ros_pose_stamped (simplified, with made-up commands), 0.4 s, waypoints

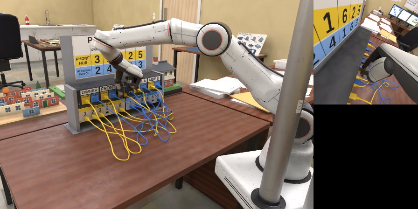R 600 449 154, 22 9 -97, 36 -93 -1, 0, tips 21 50 177, 25 79 178, 10 64 90, -15 61 80, -31 59 73. Base. Camera -485 611 508, 90 -26 -36, -27 -96 2
pose: {position: {x: 0.6003, y: 0.4491, z: 0.1539}, orientation: {x: -0.976, y: -0.179, z: -0.119, w: 0.026}}
gripper: {position: 0.0003}
thumb: {thumb_x: 0.0214, thumb_y: 0.0500, thumb_z: 0.1766}
index: {index_x: 0.0254, index_y: 0.0793, index_z: 0.1781}
middle: {middle_x: 0.0095, middle_y: 0.0640, middle_z: 0.0895}
ring: {ring_x: -0.0148, ring_y: 0.0609, ring_z: 0.0800}
little: {little_x: -0.0314, little_y: 0.0594, little_z: 0.0726}
base: {forward: 0.0000, left: 0.0000, turn_left: 0.000}

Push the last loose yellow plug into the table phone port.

pose: {position: {x: 0.6028, y: 0.4511, z: 0.1537}, orientation: {x: -0.973, y: -0.170, z: -0.153, w: 0.035}}
gripper: {position: 0.0000}
thumb: {thumb_x: 0.0266, thumb_y: 0.0787, thumb_z: 0.1664}
index: {index_x: 0.0284, index_y: 0.0492, index_z: 0.1640}
middle: {middle_x: 0.0095, middle_y: 0.0640, middle_z: 0.0893}
ring: {ring_x: -0.0148, ring_y: 0.0609, ring_z: 0.0789}
little: {little_x: -0.0305, little_y: 0.0595, little_z: 0.0728}
